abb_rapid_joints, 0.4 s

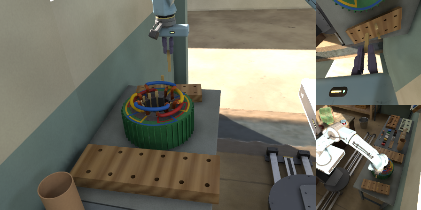R joints -10 43 -16 73 -10 77 61, 673 17 226, 1 0 -100, 100 2 1, 10. Torso joints 536. Base. Camera 471 864 561, 24 -80 -55, -97 -24 -8
MoveAbsJ [-10.2,43.3,-15.8,72.6,-9.7,77.0,60.8], vmax, fine, tool0;
g_MoveTo 9.6;
Set_torso [535.5];
Set_base [0.0,0.0,0.0];

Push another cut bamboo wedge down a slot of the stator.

MoveAbsJ [-21.0,44.2,-19.6,67.9,-9.0,82.6,79.8], vmax, fine, tool0;
g_MoveTo 0.0;
Set_base [0.0,0.1,0.0];
